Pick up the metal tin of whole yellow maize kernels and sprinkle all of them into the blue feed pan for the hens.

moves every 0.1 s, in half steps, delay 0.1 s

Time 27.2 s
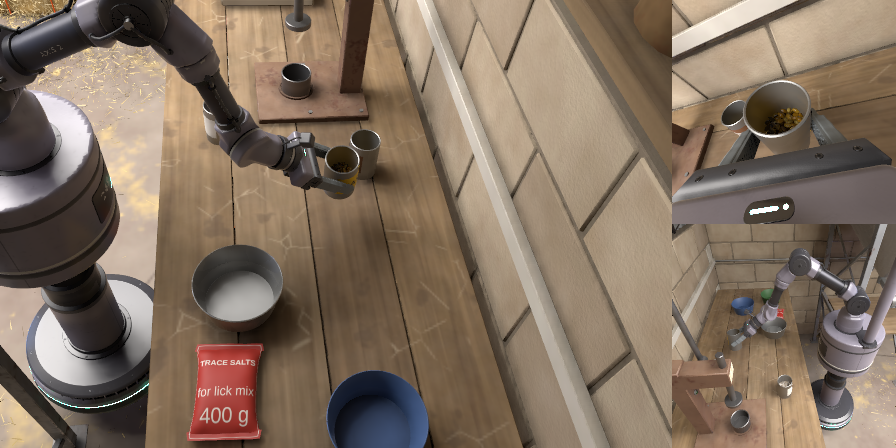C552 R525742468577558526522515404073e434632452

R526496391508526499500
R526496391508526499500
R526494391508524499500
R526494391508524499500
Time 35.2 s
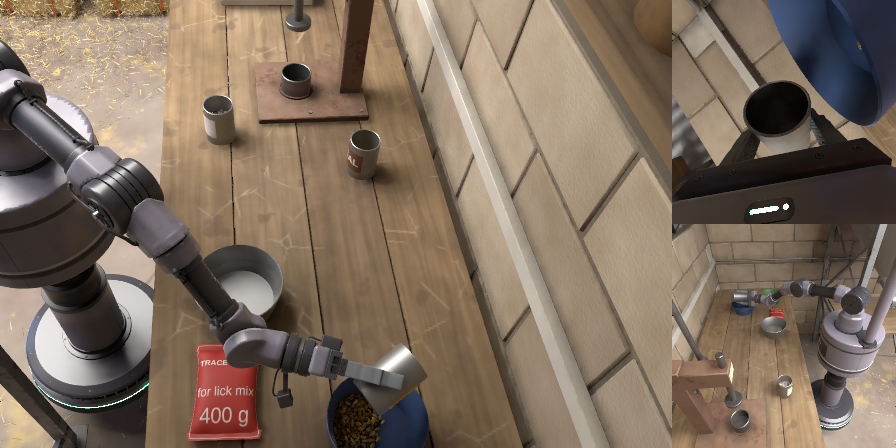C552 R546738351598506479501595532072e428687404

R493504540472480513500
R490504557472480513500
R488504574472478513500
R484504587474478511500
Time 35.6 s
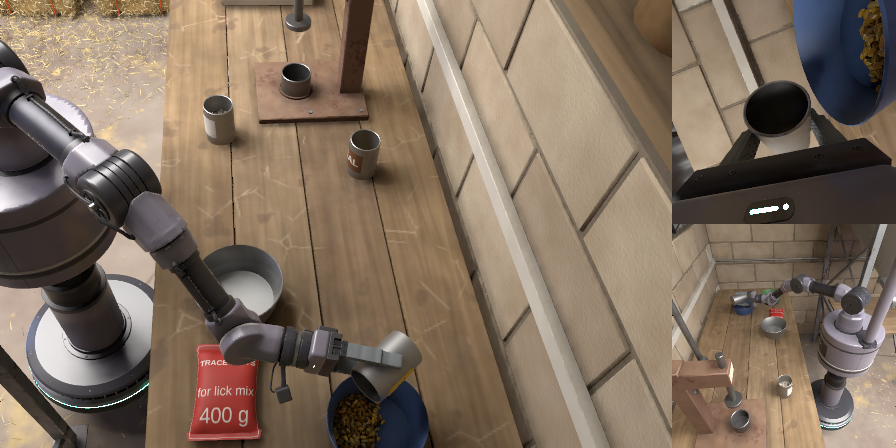C552 R544739360599513490488599509072e429677404

R483504595474478511500
R483504601475478509500
R481504605475478509500
R480506608477478506500
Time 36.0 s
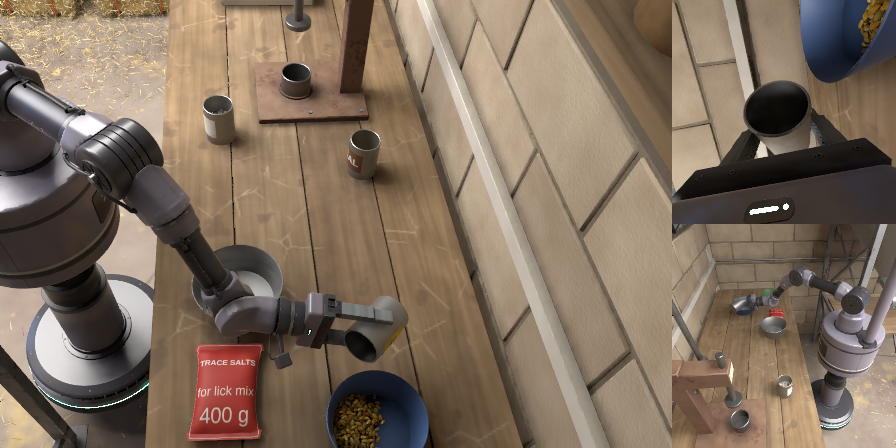C552 R540740381598519502481597486072e431664409

R480506610477478506500
R480506610477480506500
R478504610478480504500
R478506610480480504500
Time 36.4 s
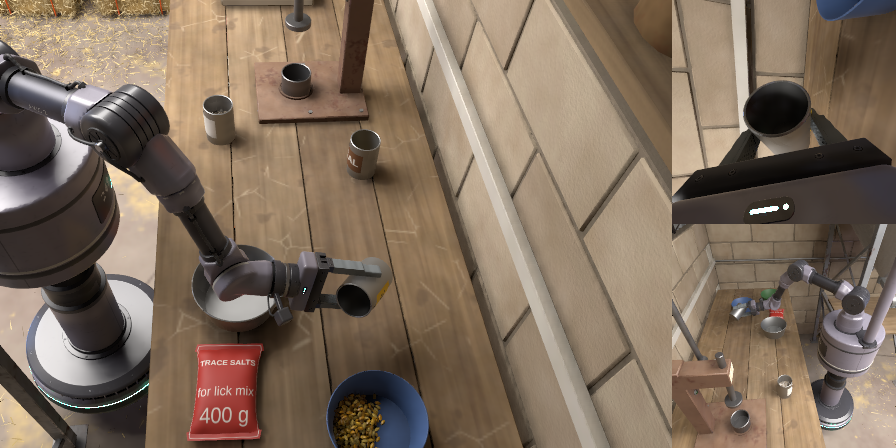C552 R536742405596526512480592466072e434655417

R480506610480478504500
R480504610478478502500
R478506610478480502500
R478506610480480502500
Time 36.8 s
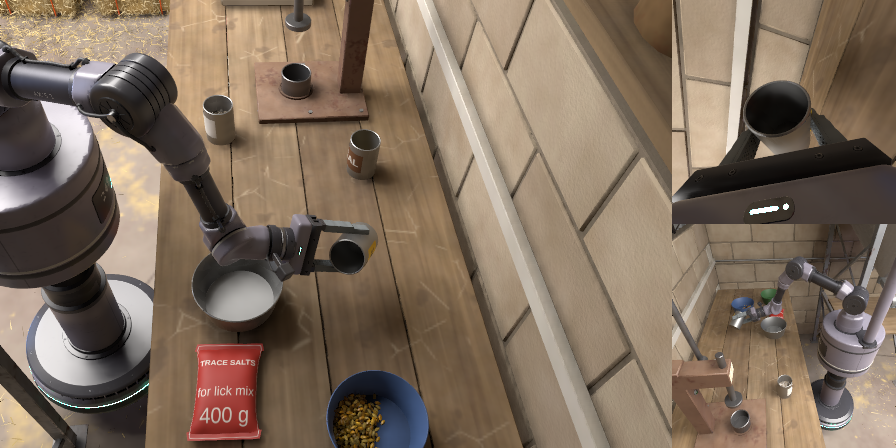C552 R531743425593530520484585450072e436650424

R480506608480478502500
R478508608480478502500
R478508608480478500500
R478506608478478500500
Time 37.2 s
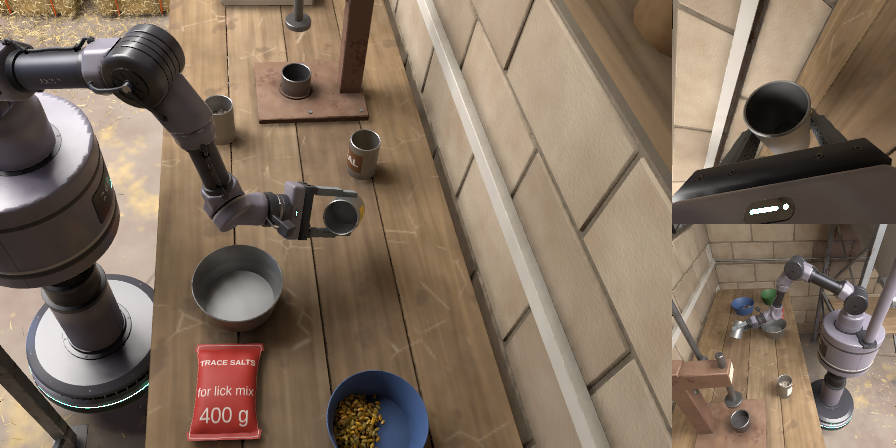C552 R526744452589536530493574433072e438645439

R477508606478478500500
R479508606480476500500
R479508604479476498500
R478510600477476498500
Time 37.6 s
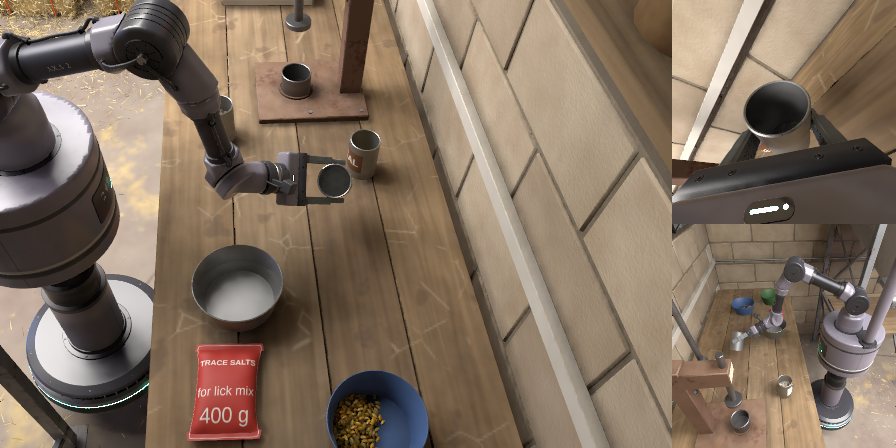C552 R522746472584540537503563423072e439643449

R478510600477474496500
R478510598477474496500
R479510592477474496500
R480510587477472496500
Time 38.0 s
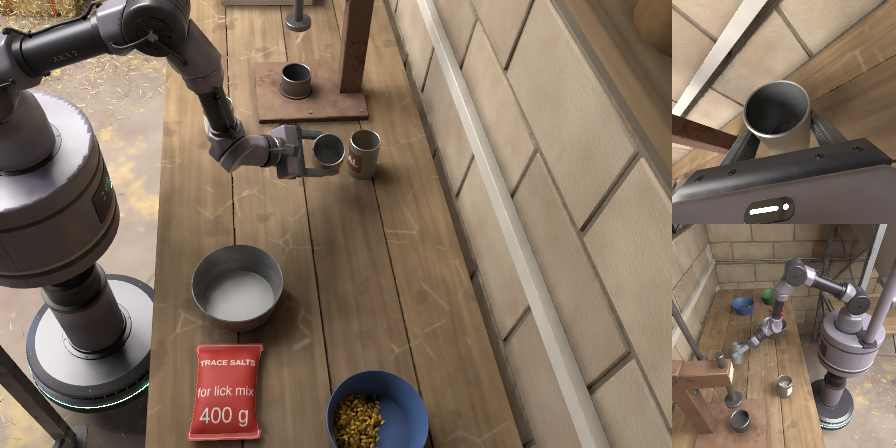C552 R516748496576546545522546414072e438641465

R481512583477472496500
R482512579477472494500
R481514573478470494500
R484514566478470494500
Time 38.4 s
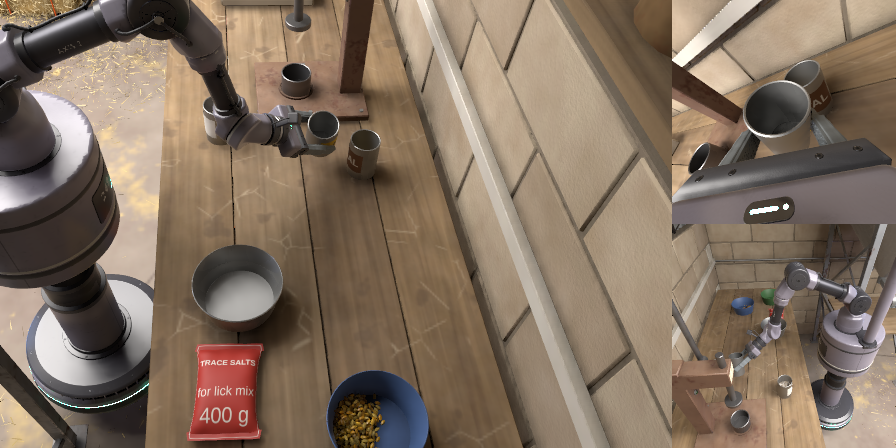C552 R513751512569552550540531414072e437641472

R485514558478470492500
R485514552478470492500
R487516549480470492500
R488520545480472492500
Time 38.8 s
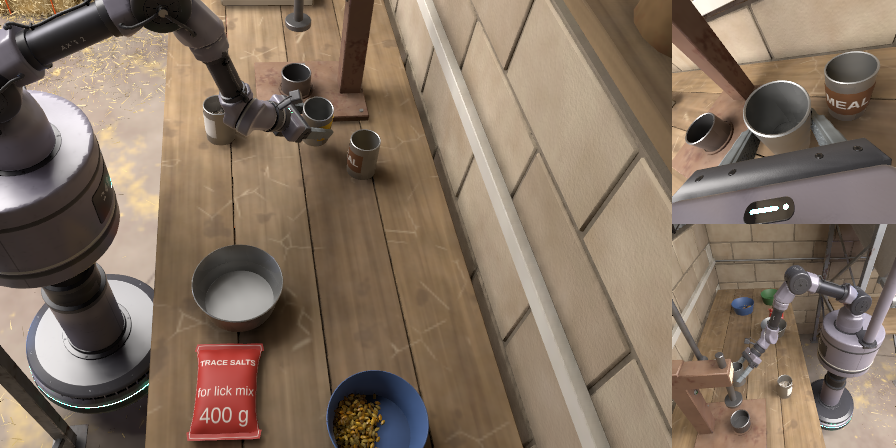C552 R509754527559557556562512423072e436644479

R488526543484476493500
R489532539489482496500
R493534528493490497500
R498530513
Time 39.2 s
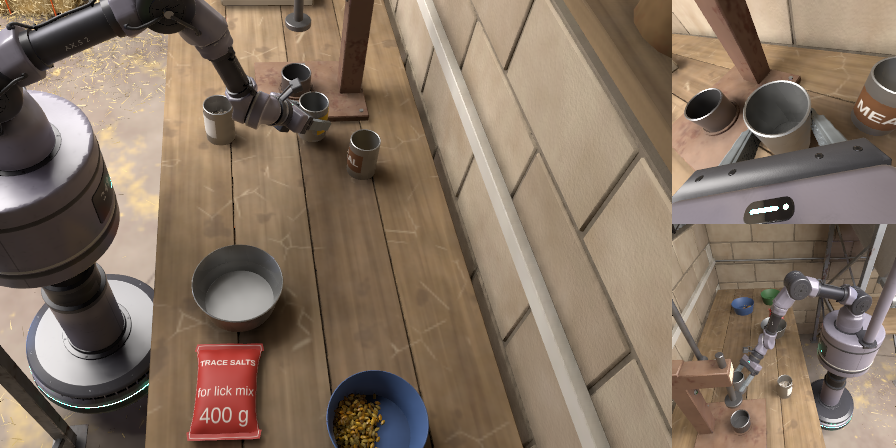C552 R507761536552561559574501433072e437649484

R499522504
R498514500
R500504500500500500500
R500500500
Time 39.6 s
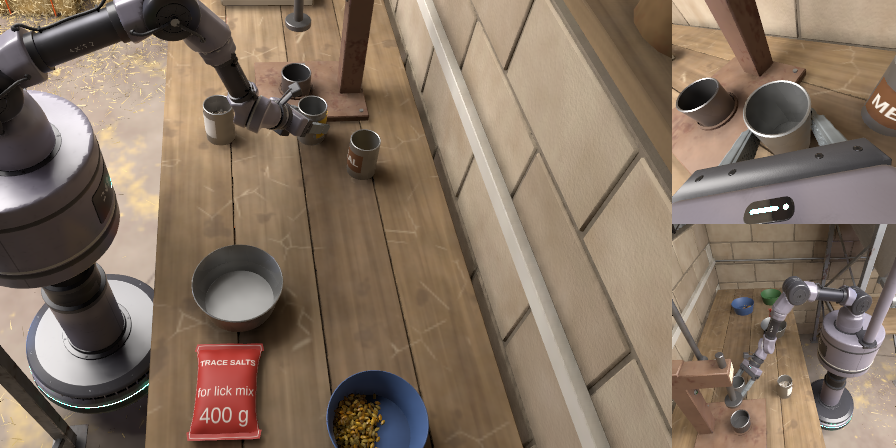C552 R506765537553561559575500434072e437652484

hold
hold
R500500500500500500538
hold
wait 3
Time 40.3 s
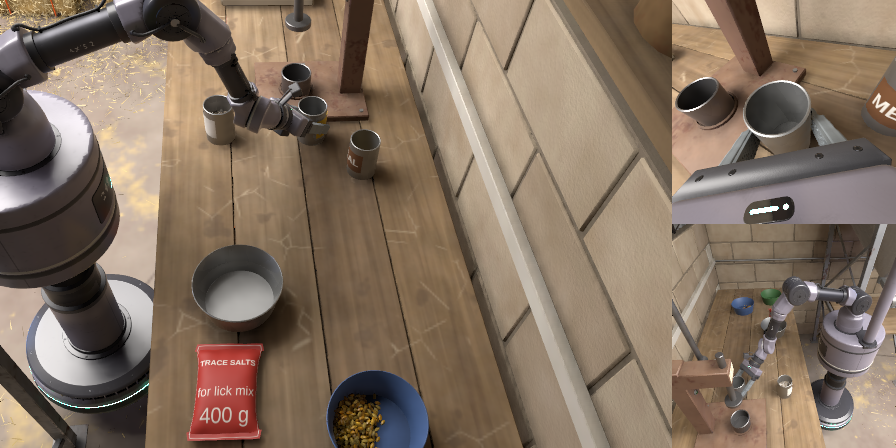C552 R506765537552561559575500434089e437652484

hold
hold
hold
R497496496
R490488490
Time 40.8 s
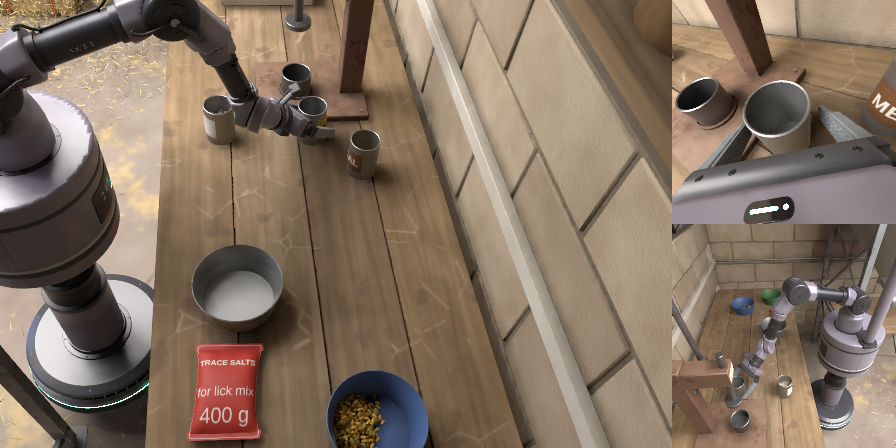C552 R506765537552561559575500434110e437651484

R479476477
R469462465
R461448455
R453438446
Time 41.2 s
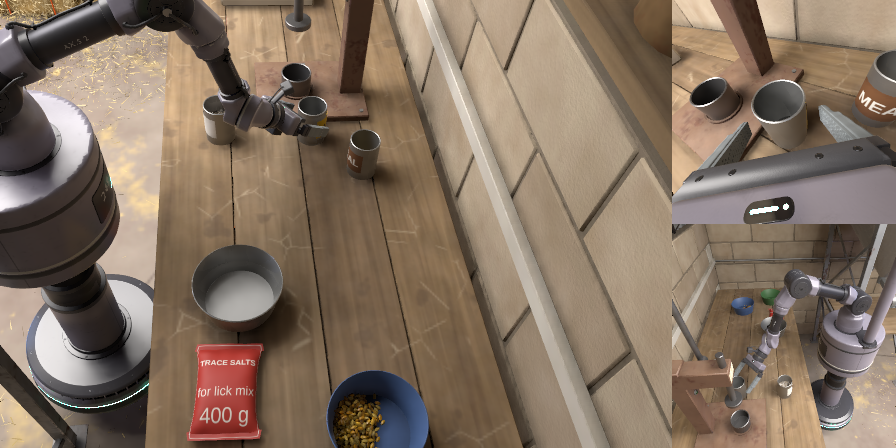C552 R500757530553561559575500433110e435641480

R448430443
R448428443
R455434447
R464442458
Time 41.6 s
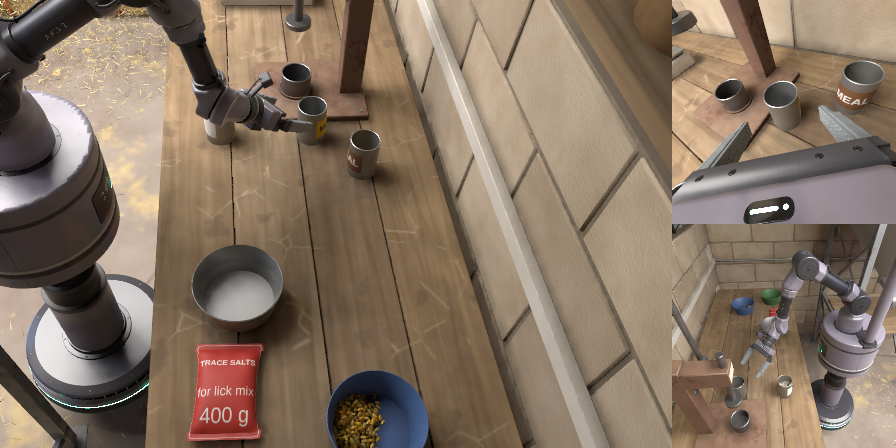C552 R489742517553561559575500433110e427625471

R472456469
R480470479
R490484488
hold
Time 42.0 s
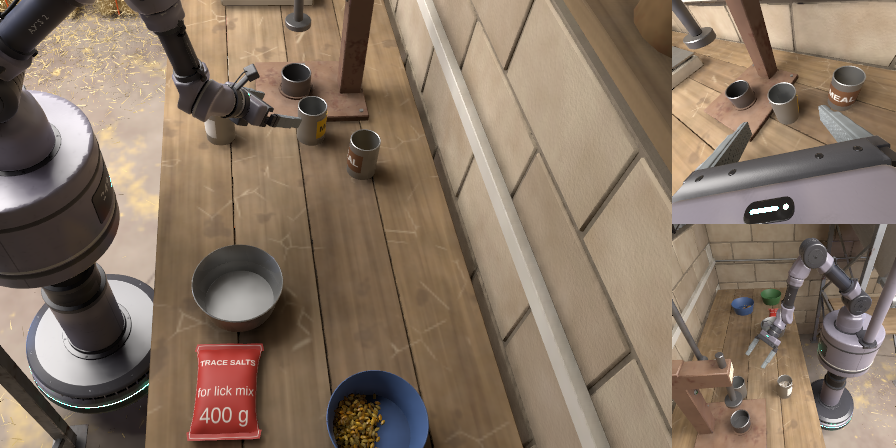C552 R484734512553561559575500434110e422618467

R500500500
hold
hold
hold
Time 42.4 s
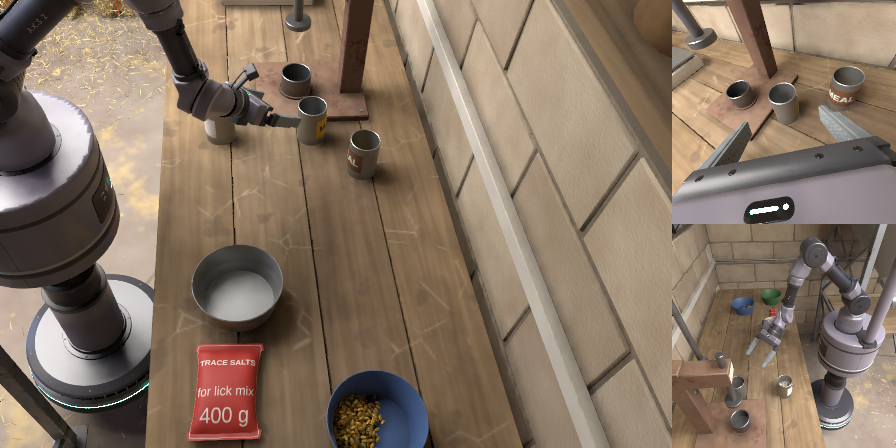C552 R484734512552561559575500434110e422618467

hold
hold
hold
hold
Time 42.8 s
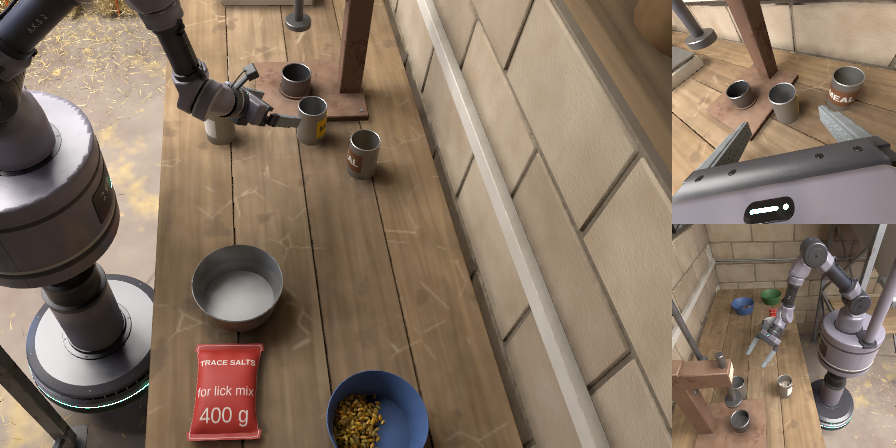C552 R484734512552561559575500434110e422618467

done
